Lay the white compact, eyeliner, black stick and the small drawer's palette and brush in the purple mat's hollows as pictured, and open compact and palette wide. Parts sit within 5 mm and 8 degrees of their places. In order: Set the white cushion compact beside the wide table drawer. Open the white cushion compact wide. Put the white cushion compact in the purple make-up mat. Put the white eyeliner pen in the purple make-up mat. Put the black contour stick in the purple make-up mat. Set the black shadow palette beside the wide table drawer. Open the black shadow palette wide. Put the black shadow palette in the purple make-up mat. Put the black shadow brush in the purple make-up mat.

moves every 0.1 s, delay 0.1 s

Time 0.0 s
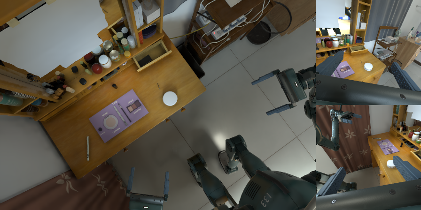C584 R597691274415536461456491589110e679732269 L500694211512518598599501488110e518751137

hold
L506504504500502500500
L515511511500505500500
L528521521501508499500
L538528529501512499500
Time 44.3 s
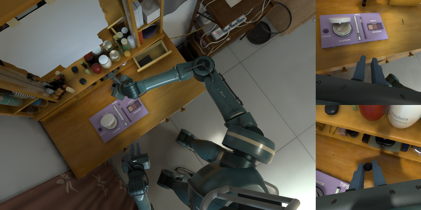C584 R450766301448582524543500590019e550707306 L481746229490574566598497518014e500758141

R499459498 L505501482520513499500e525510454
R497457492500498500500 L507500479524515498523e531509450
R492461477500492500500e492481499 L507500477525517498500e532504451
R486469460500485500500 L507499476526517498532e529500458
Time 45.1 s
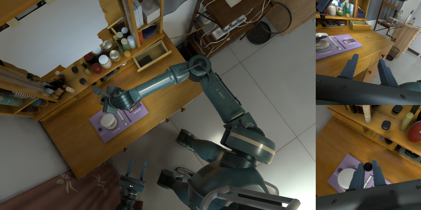C584 R442742276443582508513500599019e543696303 L486747212528519594596497472050e520762110

R480503440500483500500 L503498492509506500500
R482507446499488500500
R486508457499493500500
R490508470500495500500
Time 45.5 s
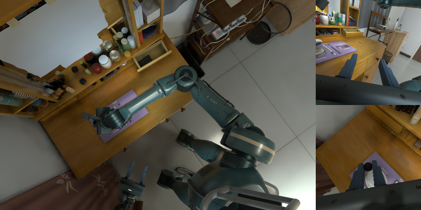C584 R434743252443582495491500600019e531698294 L487746209535509593594500465050e522762110

R495505484
hold
hold
hold
hold
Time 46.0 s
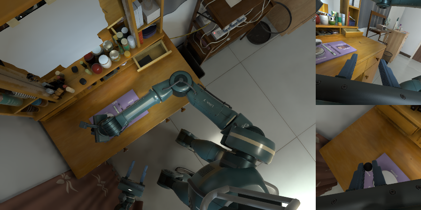C584 R432745246443582493488500599019e527699289 L487746209535509593594500465050e522762110

hold
R500499501
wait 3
R500511500
R500523500
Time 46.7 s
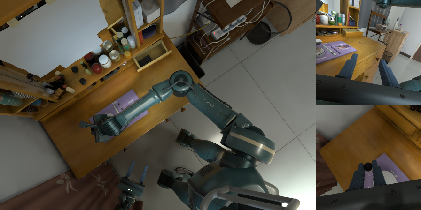C584 R432745246443582493488500599019e527699289 L487746209535509593594500465050e522762110

R500532499
R500533500500500501500e501512498
R500531500e502513498
R501526500e502512498
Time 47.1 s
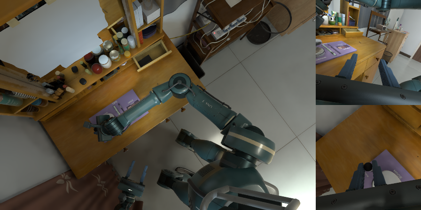C584 R432758246443582494488499599019e527704288 L487746209535509593594500465050e522762110

R501520499
R500513500
R500507500
hold
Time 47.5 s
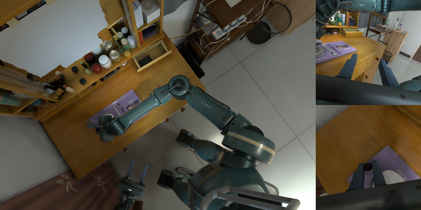C584 R432765246443582494488499599019e527708287 L487746209535509593594500465050e522762110

hold
R500501500499500499510
R500500500
hold
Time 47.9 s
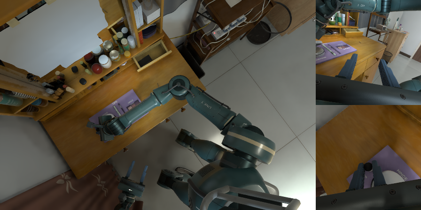C584 R432765246443582493488500599019e528709287 L487746209535509593594500465050e522762110

hold
hold
hold
hold
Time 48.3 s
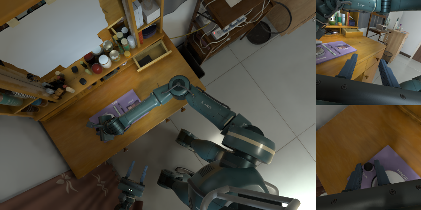C584 R432765246443582493488500599029e527709287 L487746209535509593594500465050e522762110

hold
R502489500
R506477501
R512464502
R517459506500502500500
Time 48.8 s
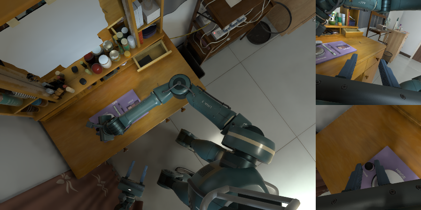C584 R433761246443582493488500599029e528707289 L487746209535509593594500465050e522762110

R525467522500508500500
R532482539500515500500
R535495551500520499500 L500500500
R534502555500521499503e535496525
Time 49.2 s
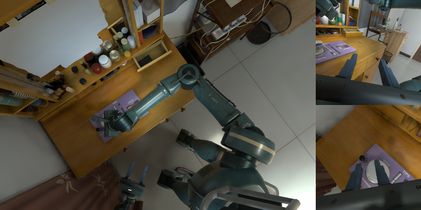C584 R443748255442582499499500600029e536701298 L487746209535509593594500465050e522762110

R534505556500522499500e535496522
R535505556500522500500
R535505556500522500500
R535505556500522499500
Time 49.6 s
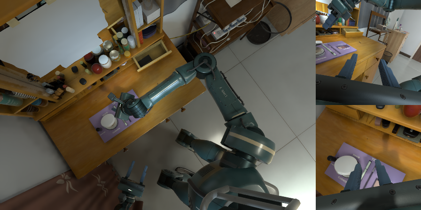C584 R457749278445582517530500595032e551700308 L487746209535509593594500465050e522762110

R535505555500522499500
R535506555500522499500e533496510
R535505555500522499500
R535504555500522500503
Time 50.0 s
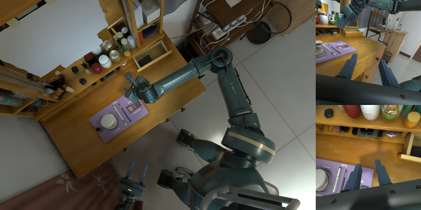C584 R472751301454582533558501581032e566699313 L487746209535509593594500465050e522762110

R535505553500521500500
R533505549500519499500
R526503538500515499500
R517502526500511500500
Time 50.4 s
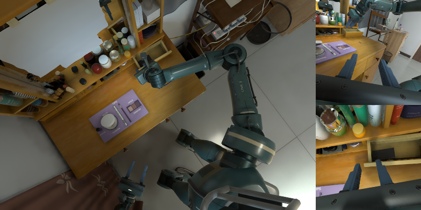C584 R486753323466583545580500560035e578699315 L487746209535509593594500465050e522762110

R509501514500506500500
hold
hold
hold
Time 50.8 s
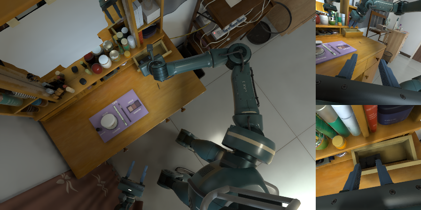C584 R491753330471583548585500552035e581698315 L487746209535509593594500465050e522762110

hold
hold
R500500499
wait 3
R498509503500498500497
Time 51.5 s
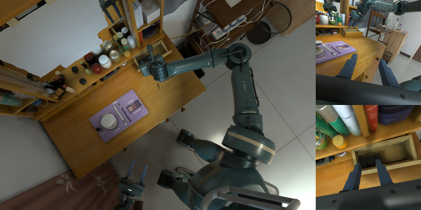C584 R491753330471583548585500552035e581698315 L487746209535509593594500465050e522762110

R496517507500496500495
R495522509501495500500
R495522509501496500500e495504499
R496520506500497500500e494504499
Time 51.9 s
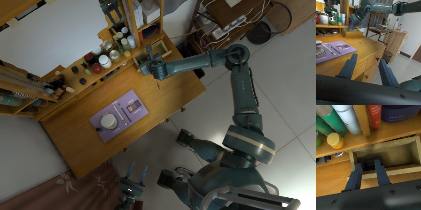C584 R489760333468582547582500557030e581700315 L487746209535509593594500465050e522762110

R497516504e494504499
R498514502e495505499
R499512503e497502500
R502507506500501500500e500502500
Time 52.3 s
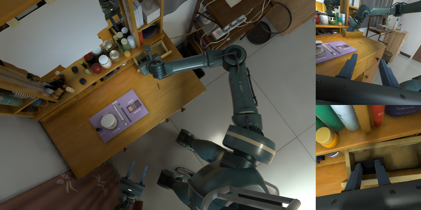C584 R488767334468583546581500558030e579702315 L487746209535509593594500465050e522762110

R505501511500502500500e504501500
R507500514500502500500e505500500
R507500514500502500500e505497501
R507500514500503500500
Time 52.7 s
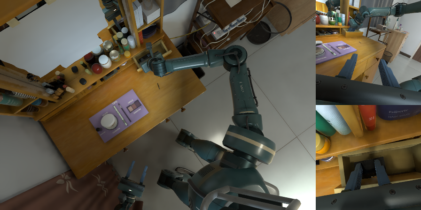C584 R490767339468582547583500556030e580702315 L487746209535509593594500465050e522762110

R507500514500503500500
R507500514500502500500
R506500512499502501500
R504500508
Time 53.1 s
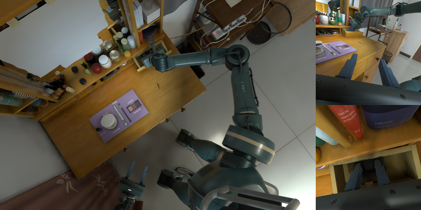C584 R493767344470582548585500553030e582701315 L487746209535509593594500465050e522762110

R502499503500501500500
R502491499
R501481494
R496475487503500502500
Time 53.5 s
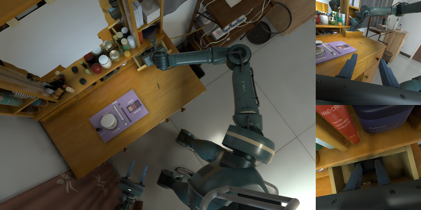C584 R494764345470583548585501552030e583700315 L487746209535509593594500465050e522762110

R488477481506500504497
R476484473510500506500
R467490469513500508500
R469495472511500507500
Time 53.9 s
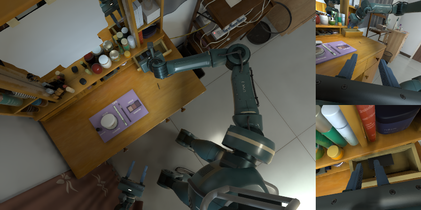C584 R487756336465575556585501552027e581700315 L487746209535509593594500465050e522762110

R479497481508500505500
R490498491
R497499497502500501500
R500500500
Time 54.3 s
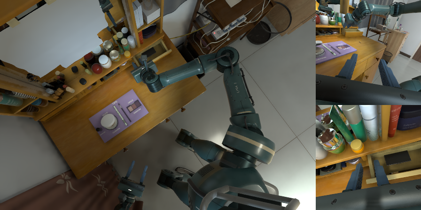C584 R480755329460567563585501552027e573703314 L487746209535509593594500465050e522762110

R500501500
R500502500499500500497
R500508501498500499500
R501516503498499498500
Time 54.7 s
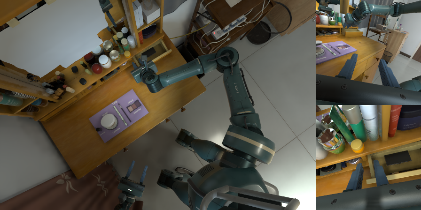C584 R479755329460567563585501552024e572703314 L487746209535509593594500465050e522762110

R499519504
R497517506e496501499
R495514506e493502498
R496511507
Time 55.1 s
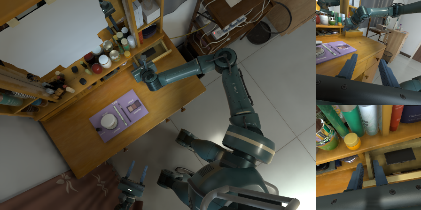C584 R479762331461568562585500553024e571705313 L487746209535509593594500465050e522762110

R498507504
hold
hold
R500500500500500500476
hold
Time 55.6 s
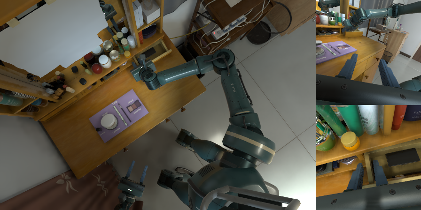C584 R478765332461568562585500553024e570706313 L487746209535509593594500465050e522762110

hold
hold
hold
hold
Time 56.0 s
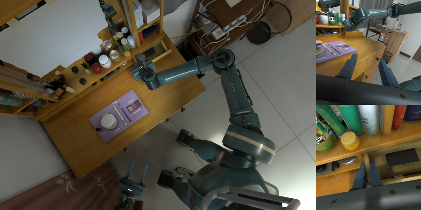C584 R478765332461568562585500553009e570706313 L487746209535509593594500465050e522762110

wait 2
R504500493499500499500
R508499486497500498500
R510498484495500497500
R508498489493500495500
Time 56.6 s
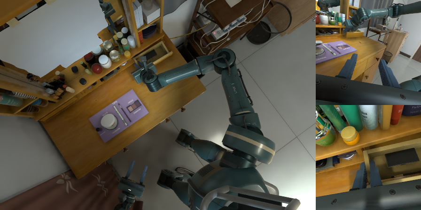C584 R480765329462571560585501553009e571706313 L487746209535509593594500465050e522762110

R504499495490500492500
R501499499487500491500
R499499501486500491500
R499500501488500492500
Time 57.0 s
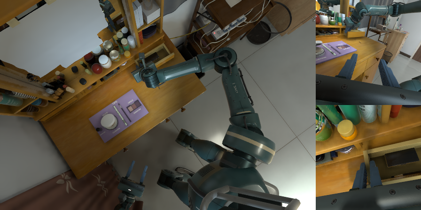C584 R482765327470583547585500553009e571704313 L487746209535509593594500465050e522762110

R499499501493500495500
hold
R501502499504500502500
R502505497509500505500
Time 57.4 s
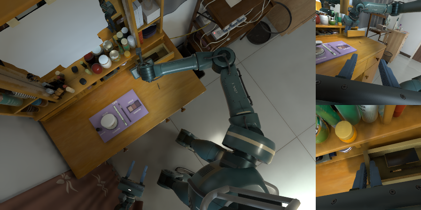C584 R481765327475588540585500553009e569703313 L487746209535509593594500465050e522762110

R502506496511500506500
R502504497509500506515
R501503498505500504500
R501501499502500501500
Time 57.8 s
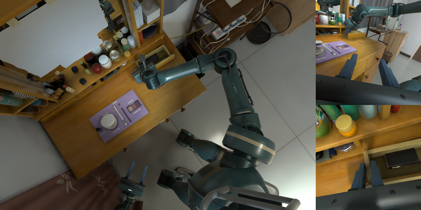C584 R482767326468580551585500553017e571705313 L487746209535509593594500465050e522762110

hold
R500500500
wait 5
R501501501
hold
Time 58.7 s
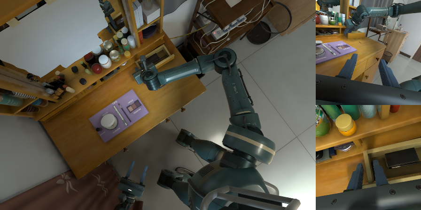C584 R482767325468579552585500553024e571705313 L487746209535509593594500465050e522762110

hold
hold
R500488500
R501478500500500500509
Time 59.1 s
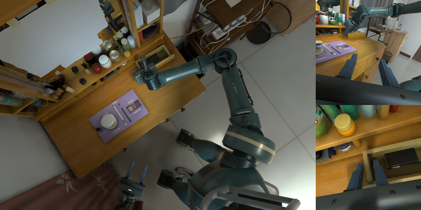C584 R482767326468579552585500553024e571705313 L487746209535509593594500465050e522762110

R505477502
R511485504499500499519
R516492506
R519495506498500499519e517491503
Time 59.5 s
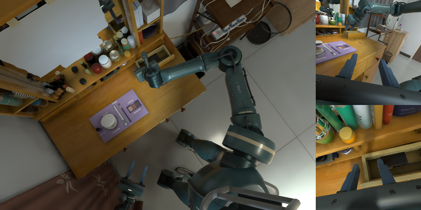C584 R485759327468580551585500553046e574702314 L487746209535509593594500465050e522762110

R521497507
R521498507498500499519
R521499508
R520498507498500499517
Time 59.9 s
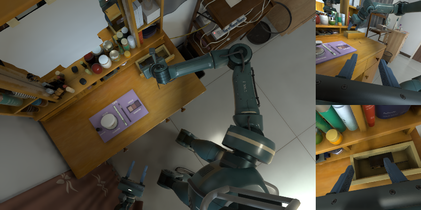C584 R494758330469581549585500553073e583699315 L487746209535509593594500465050e522762110

R520498507498500499500
R518498506
R511500504499500499500
hold
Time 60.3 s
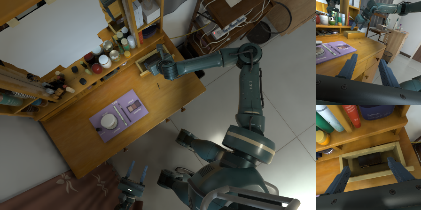C584 R502757333470583548585500553086e591697315 L487746209535509593594500465050e522762110

hold
hold
R496511504
R492522508499500499500
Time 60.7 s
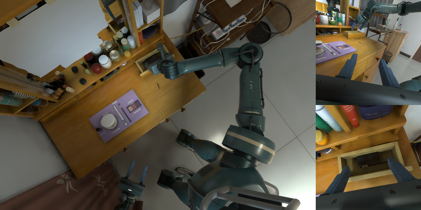C584 R502757333470583547585500553086e592697315 L487746209535509593594500465050e522762110

R492526510
R493522509
R495520507
R496517506
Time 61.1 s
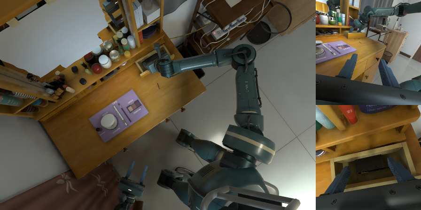C584 R499767337471584546585500553086e587700315 L487746209535509593594500465050e522762110

R498511504
hold
hold
R500499500500500500478
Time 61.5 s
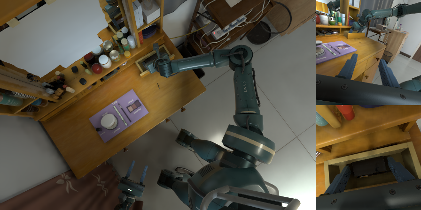C584 R498771338471584547585500553086e585702315 L487746209535509593594500465050e522762110

hold
hold
R500500500
hold
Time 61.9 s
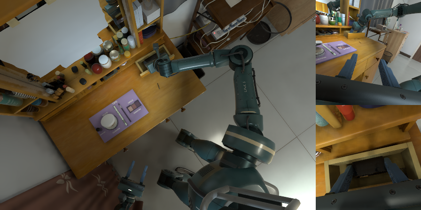C584 R498771338471584547585500553071e585702315 L487746209535509593594500465050e522762110

hold
hold
R500500500500500500490
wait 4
R500488500 L500511497501499499500
R500474499 L500524493503498499500
R499461491500498500500 L500538491505497498500
R497459480500496500500e505487501 L500546494505497498500
